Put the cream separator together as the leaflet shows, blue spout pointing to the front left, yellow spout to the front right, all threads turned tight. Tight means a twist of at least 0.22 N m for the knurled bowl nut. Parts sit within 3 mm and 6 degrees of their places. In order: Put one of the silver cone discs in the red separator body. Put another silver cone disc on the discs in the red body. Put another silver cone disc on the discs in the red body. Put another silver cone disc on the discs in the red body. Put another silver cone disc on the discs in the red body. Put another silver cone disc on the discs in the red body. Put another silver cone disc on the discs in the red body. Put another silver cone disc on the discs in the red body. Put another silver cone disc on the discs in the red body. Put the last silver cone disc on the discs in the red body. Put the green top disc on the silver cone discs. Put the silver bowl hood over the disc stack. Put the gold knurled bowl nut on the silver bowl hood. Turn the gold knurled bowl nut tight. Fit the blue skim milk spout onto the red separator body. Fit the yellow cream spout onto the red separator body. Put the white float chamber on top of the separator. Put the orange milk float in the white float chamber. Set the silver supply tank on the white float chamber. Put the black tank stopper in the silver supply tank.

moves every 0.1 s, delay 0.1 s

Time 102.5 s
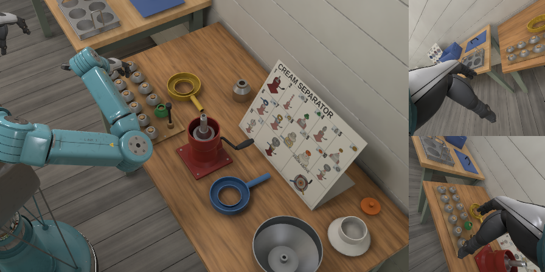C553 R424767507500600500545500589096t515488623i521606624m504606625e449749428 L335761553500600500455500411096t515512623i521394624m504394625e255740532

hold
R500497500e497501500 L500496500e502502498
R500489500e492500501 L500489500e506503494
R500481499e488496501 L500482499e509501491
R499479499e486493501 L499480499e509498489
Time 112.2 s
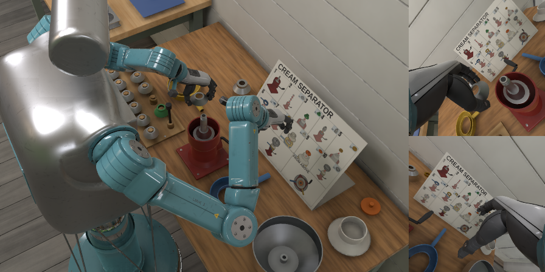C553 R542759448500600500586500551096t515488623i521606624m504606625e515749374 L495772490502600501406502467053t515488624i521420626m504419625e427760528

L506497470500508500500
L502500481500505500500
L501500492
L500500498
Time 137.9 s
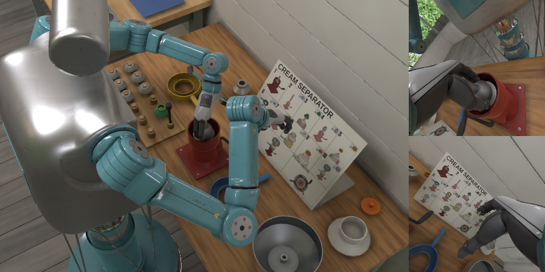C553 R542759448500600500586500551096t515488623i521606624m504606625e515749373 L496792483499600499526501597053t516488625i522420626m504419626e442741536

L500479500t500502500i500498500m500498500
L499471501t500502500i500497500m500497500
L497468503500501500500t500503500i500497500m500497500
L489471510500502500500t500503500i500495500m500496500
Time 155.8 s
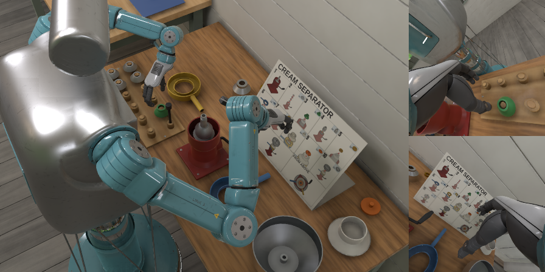C553 R542759448500600500586500551096t515488623i521606624m504606625e515749373 L448800529500600498550502586064t515493625i521414625m504414625e398734560

L463516537
L462516537
L462516536
L462516536
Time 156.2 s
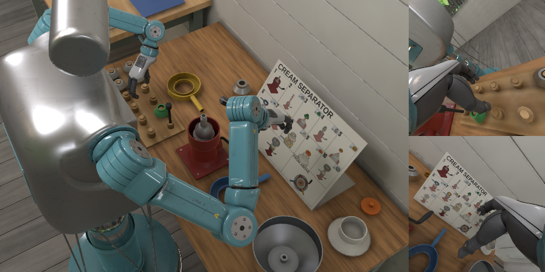C553 R542759448500600500586500551096t515488623i521606624m504606625e515749373 L434806543500600498550502586064t515493625i521414625m504414625e386730561

L463516537
L463517537
L466519533
L471522528e498501499
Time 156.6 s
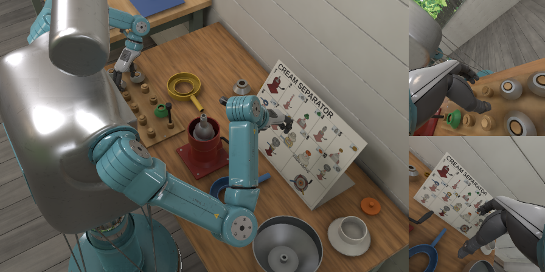C553 R542759448500600500586500551096t515488623i521606624m504606625e515749373 L419813558500600498550502586064t515493625i521414625m504414625e379728560

L481524518
L491524509
L497521503
L500515501
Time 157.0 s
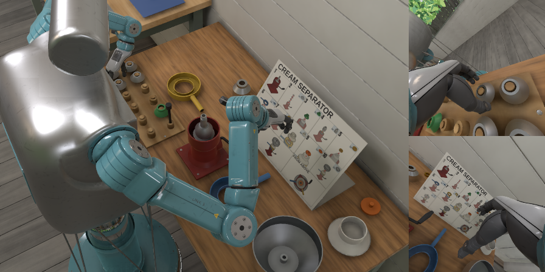C553 R542759448500600500586500551096t515488623i521606624m504606625e515749373 L412824565499600498550502586064t515493625i521414625m504414625e381732559

L500508500
hold
hold
hold
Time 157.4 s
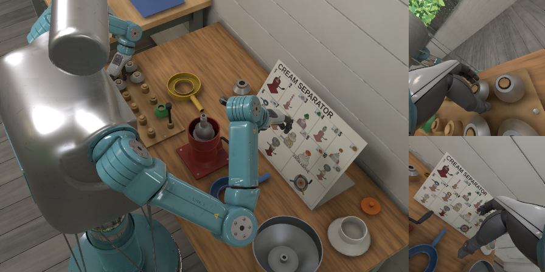C553 R542759448500600500586500551096t515488623i521606624m504606625e515748373 L412826565499600498550502586064t515493625i521414625m504414625e382733559

Lt500496500i500505500m500505500
hold
Lt500496500i500505500m500505500
Lt500496500i500504500m500504500
Lt500496500
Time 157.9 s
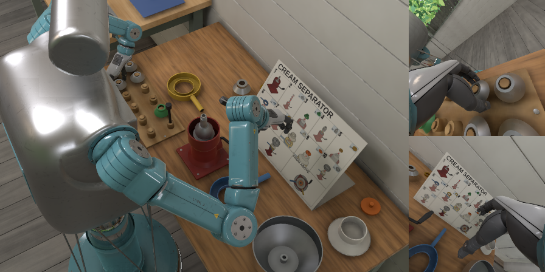C553 R542759448500600500586500551096t515488623i521606624m504606625e515748373 L412826565499600499550502586054t515489625i521420625m504420626e382733559

Lt500499500i500501500m500501500
Lt500497500i500502500
Lt500496500m500502500
L500494500
L501483500i500502500
L504473497
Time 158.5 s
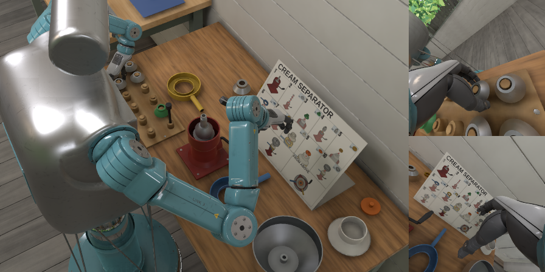C553 R542759448500600500586500551096t515488623i521606624m504606625e515748373 L412822565499600499550501586054t515489625i521420626m504420626e381731559

L509469492
L517470483
L527474473
L534477466
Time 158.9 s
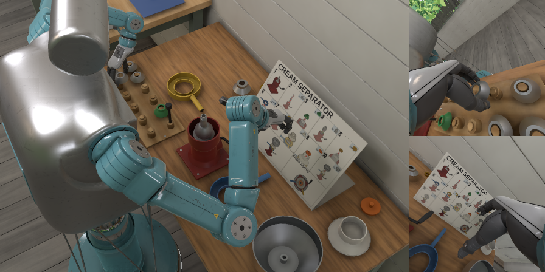C553 R542759448500600500586500551096t515488623i521606624m504606625e515748373 L421810556499600499550501586054t515489625i521420626m504420626e378726561

L537479464
L537479464e519505502
L537479464e523505502
L537479464e526506501
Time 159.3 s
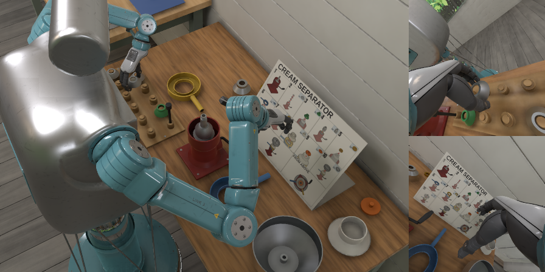C553 R542759448500600500586500551096t515488623i521606624m504606625e515749374 L434802543499600499550501586054t515489625i521420626m504420626e386728561

L537480464
L536480464
L537479464
L537479464
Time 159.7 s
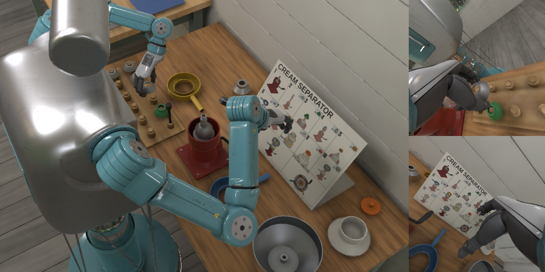C553 R542759448500600500586500551096t515488623i521606624m504606625e515749374 L450793528499600499550501586054t515489625i521420626m504420626e399732560

L537479464
L537480464
L537480464e543501488
L537479464e544498485
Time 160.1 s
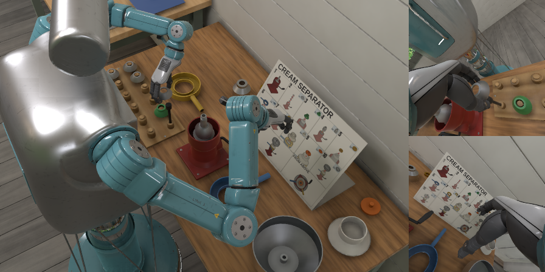C553 R542759448500600500586500551096t515488623i521606624m504606625e515749374 L466784512499600499550502586054t515489625i521420626m504420626e416734556

L536479464e544497482
L536479464
L537480464
L537482464
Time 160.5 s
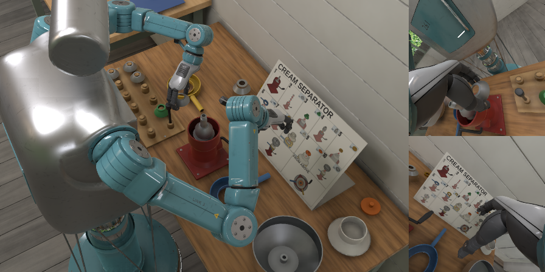C553 R542759448500600500586500551096t515488623i521606624m504606625e515749374 L481775497499600499550502586054t515489625i521420626m504420626e435732547

L536486464
L531491469
L524496477
L514500486
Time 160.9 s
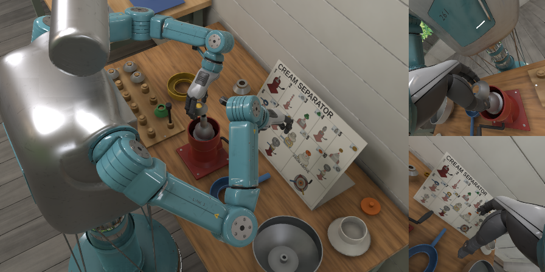C553 R542759448500600500586500551096t515488623i521606624m504606625e515749374 L495771483499600499550502586054t515489625i521420626m504420626e449730536

L506500494
hold
hold
hold
L500511500
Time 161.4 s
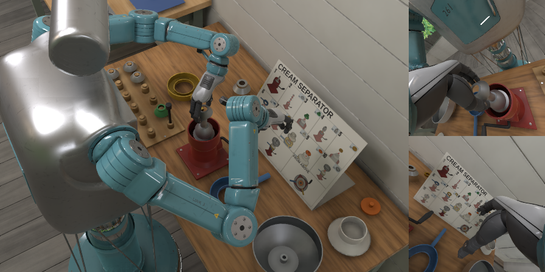C553 R542759448500600500586500551096t515488623i521606624m504606625e515749373 L496771483499600499550502586054t515489625i521420626m504420626e450730534

L499521501500500499500e497506500
L499527501
L500528501
L500528499
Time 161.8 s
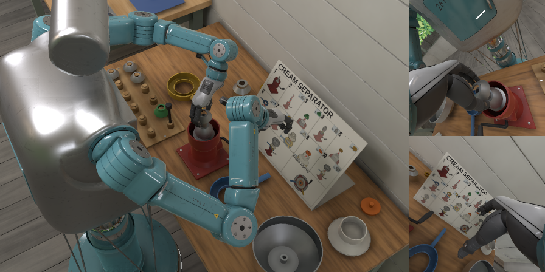C553 R542759448500600500586500551096t515488623i521606624m504606625e515748373 L496780483500600498550501586053t514488625i521420626m504421626e449734533

L500526500t501495499i500503499m501502499
L500519500i500503499
L500513500t500499500i500499500m500499500
L500506500m500499500
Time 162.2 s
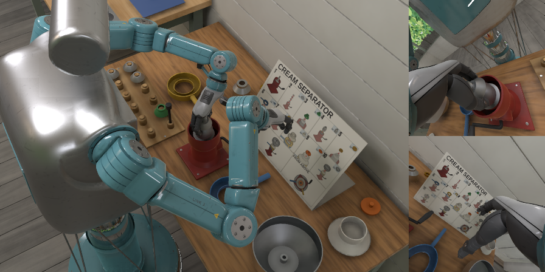C553 R542759448500600500586500551096t515488623i521606624m504606625e515748373 L496789483500600498550501586046t515484624i521423625m504422625e448737531

hold
hold
hold
hold
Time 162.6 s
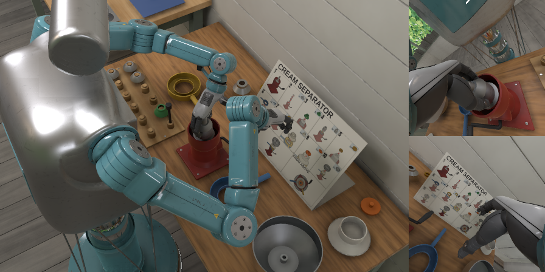C553 R542759448500600500586500551096t515488623i521606624m504606625e515748373 L496790483500600498550501586049t515485624i521421625m504421625e448738531

L500492500
L500483500
L500478500
L500477500
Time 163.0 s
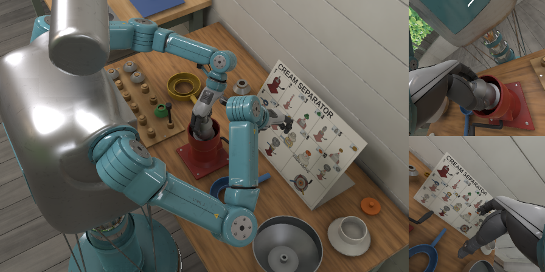C553 R542759448500600500586500551096t515488623i521606624m504606625e515748373 L496786483500600499550501586049t515485624i521421625m504421625e448736533

L500478500
L500481500
L500488500
hold
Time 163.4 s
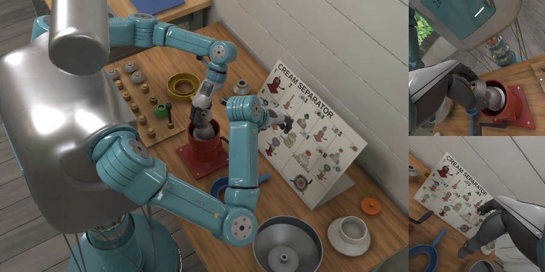C553 R542759448500600500586500551096t515488623i521606624m504606625e515748373 L496777483500600499550501586049t515485624i521421625m504421625e449733534

hold
hold
L500505500497500502500
L500511501493500503500
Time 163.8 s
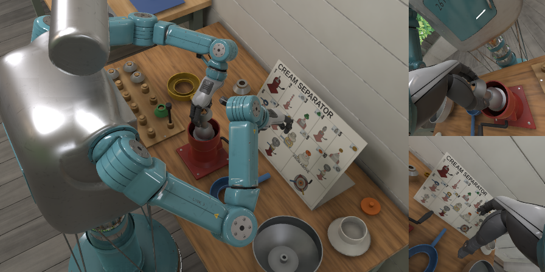C553 R542759448500600500586500551096t515488623i521606624m504606625e515748373 L496777483499600497550503586049t515485624i521421625m504421625e449733534

L500519501493500503500e499508497
L501525501495500502500
L501527500
L500526500
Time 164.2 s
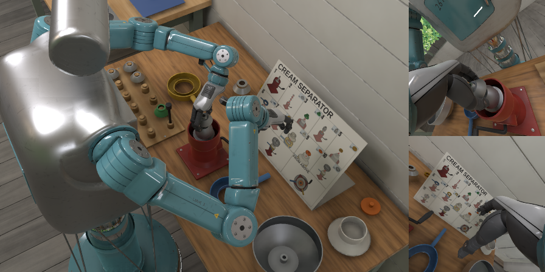C553 R542759448500600500586500551096t515488623i521606624m504606625e515749373 L496787483496599489550511586049t515485624i521421625m504421625e448737531

L500520500
L500513500
L500507500i500501500
Lt501495500i500502500
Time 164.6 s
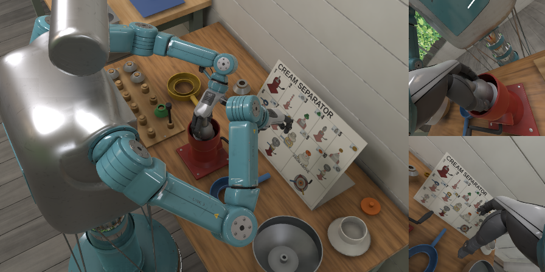C553 R542759448500600500586500551096t515488623i521606624m504606625e515749374 L496793483496599489550511586052t515487625i521420625m504420625e448740530

L500501500t501494500i500503500
hold
Lt500496500i500502500
L500500500t500499500i500501500m500501500
L500498500t500501500i500499500m500499500
L500489500t500501500i500498500m500498500
L499479501t500502500i500497500m500498500
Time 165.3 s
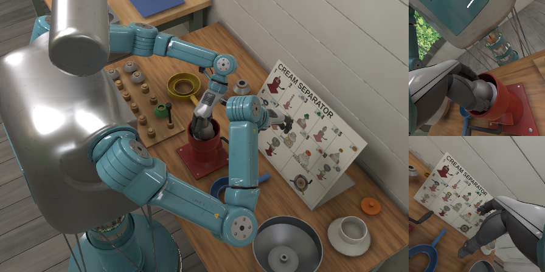C553 R542759448500600500586500551096t515488623i521606624m504606625e515749373 L496792483496599490550511586054t515488625i521420625m504419625e448739530

L496472503t500502500i500497500m500497500
L491472508500499500500t500504500i500495500m500496500
L481484520500497500500t500504500
L471499531501495500500t500502500e468500532
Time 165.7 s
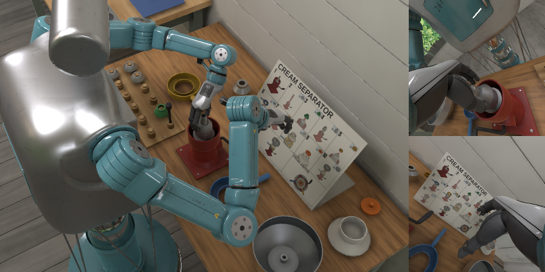C553 R542759448500600500586500551096t515488623i521606624m504606625e515749373 L493781485497599490549511586062t515492625i521415625m504415625e444737537

L465510536501495500500m500499500e460502533
L464514537501494500500e456503530
L464515538501494500500e455503526
L464515538501494501500e454501523
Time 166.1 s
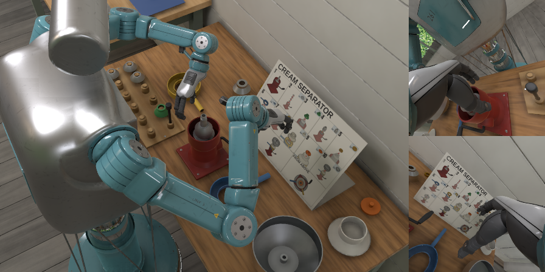C553 R542759448500600500586500551096t515488623i521606624m504606625e515749373 L477786503498600491541508591064t515493625i521414625m504414625e425737550

L463515538501495501500e455498520
L463515538501495500500e455495517
L464514538501494500500
L464515537501494500500
